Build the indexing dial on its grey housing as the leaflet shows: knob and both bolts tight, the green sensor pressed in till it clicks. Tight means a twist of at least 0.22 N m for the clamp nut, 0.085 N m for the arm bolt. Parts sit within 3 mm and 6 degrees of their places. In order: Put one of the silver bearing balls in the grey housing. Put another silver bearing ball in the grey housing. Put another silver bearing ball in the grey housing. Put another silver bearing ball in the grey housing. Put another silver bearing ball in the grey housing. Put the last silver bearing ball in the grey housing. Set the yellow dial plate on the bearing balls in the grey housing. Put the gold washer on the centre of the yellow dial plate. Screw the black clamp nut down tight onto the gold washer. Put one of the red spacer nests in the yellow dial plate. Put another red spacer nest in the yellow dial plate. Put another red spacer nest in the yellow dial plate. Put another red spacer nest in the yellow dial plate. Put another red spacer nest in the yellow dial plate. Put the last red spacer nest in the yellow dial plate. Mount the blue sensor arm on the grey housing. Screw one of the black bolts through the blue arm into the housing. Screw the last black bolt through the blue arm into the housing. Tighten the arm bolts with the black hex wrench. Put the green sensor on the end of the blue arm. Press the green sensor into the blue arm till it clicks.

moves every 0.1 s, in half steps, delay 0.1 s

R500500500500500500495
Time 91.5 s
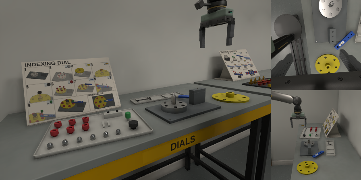C513 R585495409500600500456500590110e614424325

R491504496500502500500
R476510490500506500489
R453522480500510500500
R429532471500516500487
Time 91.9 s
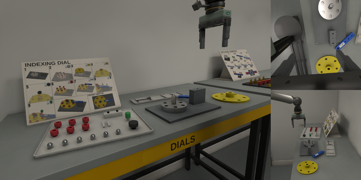C513 R581497408500600500459500591094e614424325

R412538463500520500500
R403542460500524500488
R398546459500524500500
R398548457500524500489
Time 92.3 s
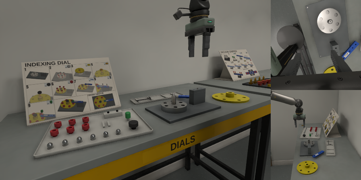C513 R562505400500600500474500597069e609425325

R398550457500524500500
R398550459501524502492
R399552461501524502500
R400554458500524500493
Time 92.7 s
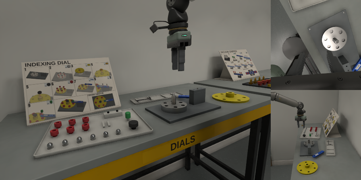C513 R539516390500600500492500600050e598427326

R402558458500522500500
R403560462501522502496
R403560462501522502500
R405562461498522501496
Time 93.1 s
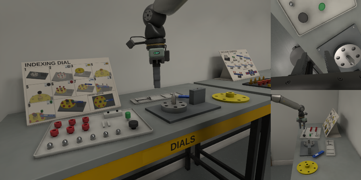C513 R515531380501600500512500599039e579435327

R405564459499522502500
R406564463501522502496
R412560463500520500500
R419556465500520500500
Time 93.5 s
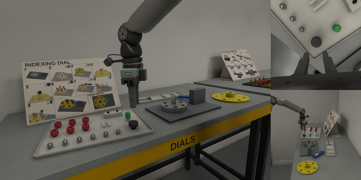C513 R497543372501600500526500596031e566443327

R436544473501516502500
R453532482501510502500
R474518491501506502500
R491506496
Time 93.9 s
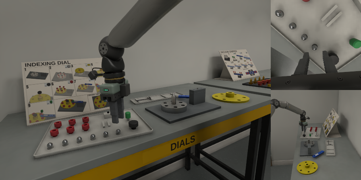C513 R484552366501600500536500593031e555453325

hold
hold
R500502500
R500510500
R501520502
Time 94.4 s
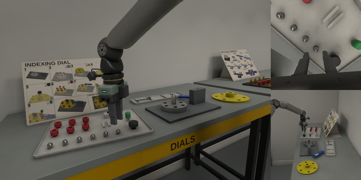C513 R484553366500600500537500593031e554454325

R501532502
R500538500
R499536498
R500526500
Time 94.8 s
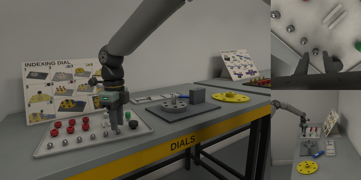C513 R484559366500600500537500593031e552457326

R500514500
hold
hold
R502500499500500500469
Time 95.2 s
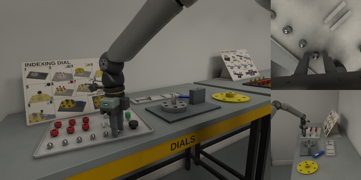C513 R484563366500600500537500593031e551458326

hold
hold
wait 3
R500490500
R501476502
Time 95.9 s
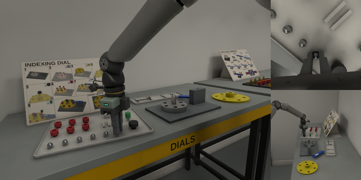C513 R484563366500600500537500593014e551458326

R508456506
R518440513
R534422523500498500500
R546412535
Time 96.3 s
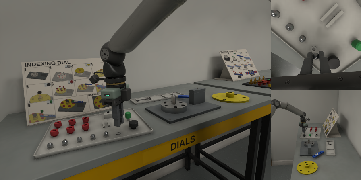C513 R486554367500600500537500593014e555453326

R556410542499498498500
R563414546499498498500
R569422551
R574430555500496500500
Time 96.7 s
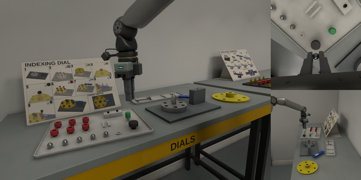C513 R499532378500600500535500594014e570441328

R582444559
R587454562499496498500
R590468565
R590482567500498500500
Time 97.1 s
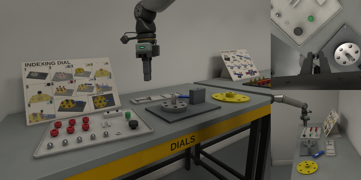C513 R515521389500600500533500594014e578436330

R593496569500496500500
R592510567
R587528564500496500500
R582548559
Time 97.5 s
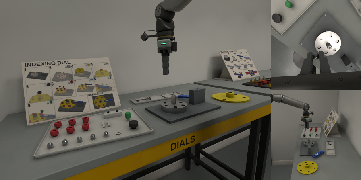C513 R538521406500600499530501595014e587434337

R568574549502498499500
R550590537
R532594524
R518590513
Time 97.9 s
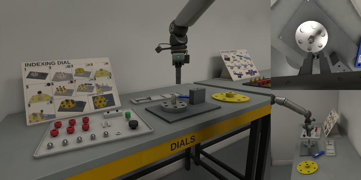C513 R550535416500600500529500596014e586436343

R508568506
R502544501500498500500
R502522499
R500508500
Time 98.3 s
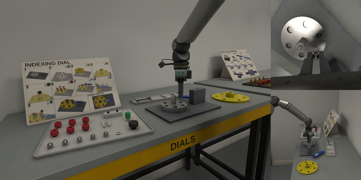C513 R553551418500600500528500596014e581441349

hold
hold
R500506500
R500516500
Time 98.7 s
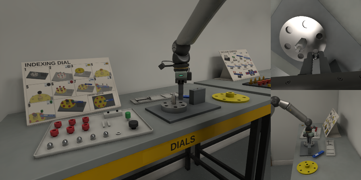C513 R553552418500600500528500596014e581441349

R498520501
R498518501
R499510498
hold
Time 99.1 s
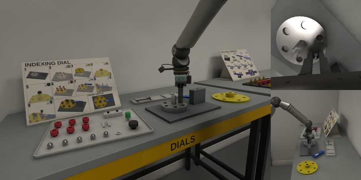C513 R553556418500600500528500596014e580443350

R500500500
hold
R500500500500500500510
R500500500500500500509
hold
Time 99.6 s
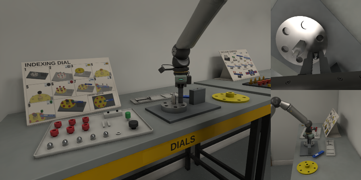C513 R553556418500600500528500596022e580443350

hold
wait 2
R500492500
R500480500
R498456499
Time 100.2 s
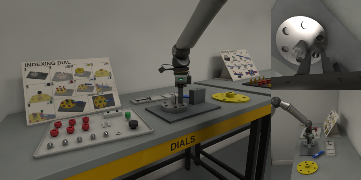C513 R553555418500600500528500596023e580443350

R494430495
R479410485
R459404472500502500503
R433418455
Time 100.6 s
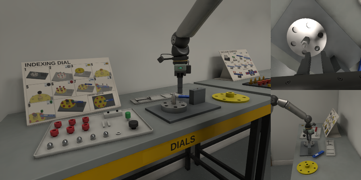C513 R551541416500600500528500596023e584438345

R417440443
R404466434499502498500
R399484432
R396496430500502500500
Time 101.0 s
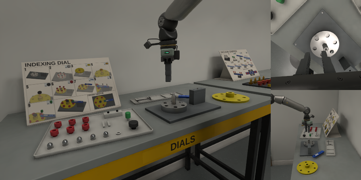C513 R531527402501600500530500596026e581436335

R397506432500502500503
R399516432498502501500
R399524432
R402534435501502502500
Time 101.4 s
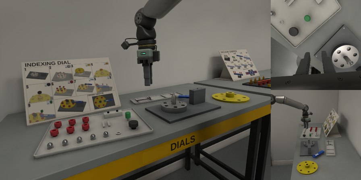C513 R508529387501600500531500595026e571441330

R404544436
R409554439
R414562442500502500500
R422566448
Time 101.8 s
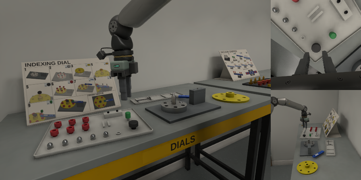C513 R490537374500600500532500595029e561448328

R433564455
R451550468e461542486
R469534478
R485516490
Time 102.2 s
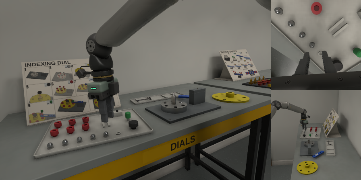C513 R475551363501600500533500595029e549460324

hold
R500500500
hold
R500502500
R502510499
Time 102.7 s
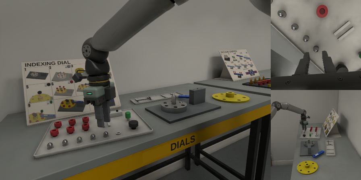C513 R474553363500600500532500595029e548461324

R502520499
R500532500
R500538500
R500534500
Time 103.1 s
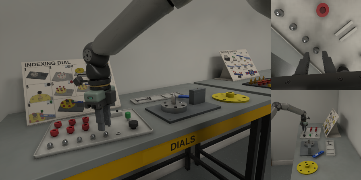C513 R474557363500600500532500595029e547462324

R500526500
R501514502
hold
hold
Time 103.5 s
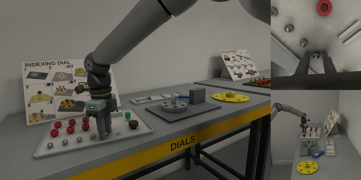C513 R474563363500600500532500595029e546464325

R500500500500502500471
hold
hold
hold
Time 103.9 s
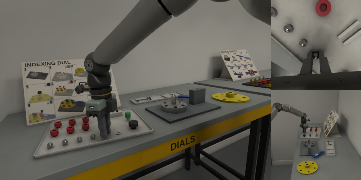C513 R474563363500600500533500594014e546464325

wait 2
R500490500
R502478501
R510458507
R519440515500504500500
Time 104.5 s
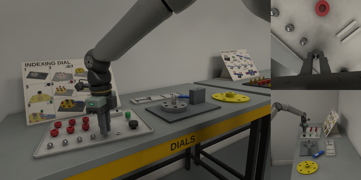C513 R475558363500600500533500594014e548462325

R536424529500508500500
R550416542500508500500
R559412552498510501500
R564418554498512499500
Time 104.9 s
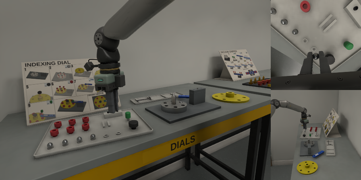C513 R483542371500600500538500592014e554454326

R571428558499512498500
R577438565502514499500
R581450570500516500500
R583462572499516498500
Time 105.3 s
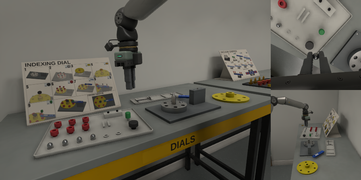C513 R501526386500600500549500587014e568443330

R586474573499516498500
R588482574500516500500
R591494576500516500500
R588504574500516500500
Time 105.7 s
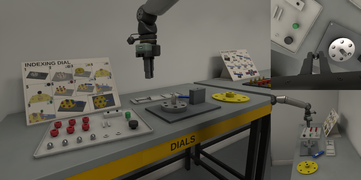C513 R520522403500600499559501581014e575439336

R586522573500516500500
R583540570502514499500
R572564560502512499500
R558580550500510500500
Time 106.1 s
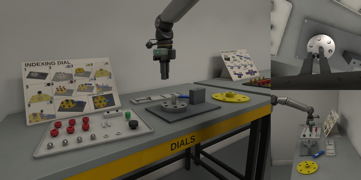C513 R536528417500600500567500574014e578440341

R539590534500508500500
R522588519
R510568507502502499500
R505546503
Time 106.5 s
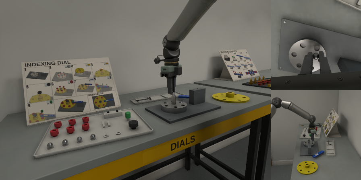C513 R544549423500600500571500571014e574446350

R500522500
hold
hold
hold
R500508500
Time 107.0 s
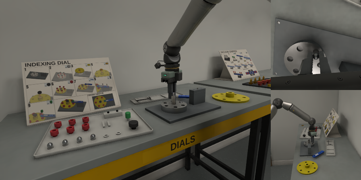C513 R544552424500600500571500571014e574447351

R500516500
R500520500
R500518500
hold
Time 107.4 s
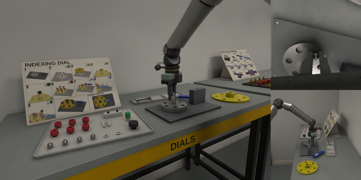C513 R544554423500600500571500571014e573448352

R500504500
hold
hold
R500500500500500500510
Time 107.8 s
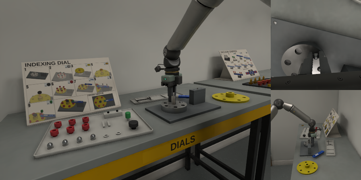C513 R544556423500600500571500571014e573449352

R500500500500500500509
hold
hold
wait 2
R500492500
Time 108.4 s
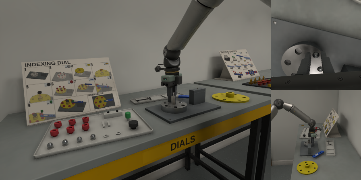C513 R544556423500600500571500571023e573449352

R500480500
R497458497
R487440491500498500500
R462434469500492500500
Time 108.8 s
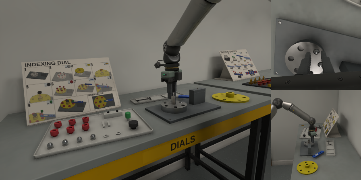C513 R543547423500600500570500571023e575446349

R435442450500488500503
R416460435499486498500
R409478431498486499500
R406492429498484501500e468506463
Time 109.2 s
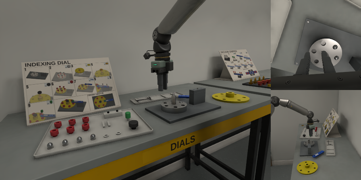C513 R526538409500600500563500578026e573443341

R408498429500484500500e467510466
R406500427500484500500e468514470
R408504429500484500503
R408510427500484500500
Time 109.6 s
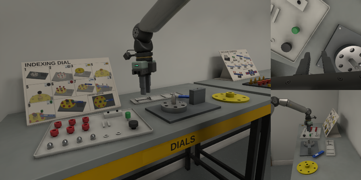C513 R509538395500600500554500584026e567445335

R406514427500484500500
R409520431500484500500
R408526429499484502500
R409532431499484502500
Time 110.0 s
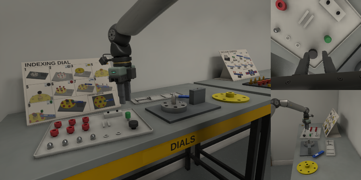C513 R488541379501600500543500590029e558451330

R412534434500484500500
R419536438500486500500
R432536445501488502500
R449530461501492502500
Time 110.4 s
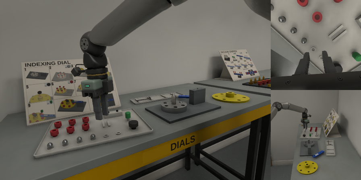C513 R469550363501600500532500595029e546464325

R465520473500494500500
R483510486
hold
hold
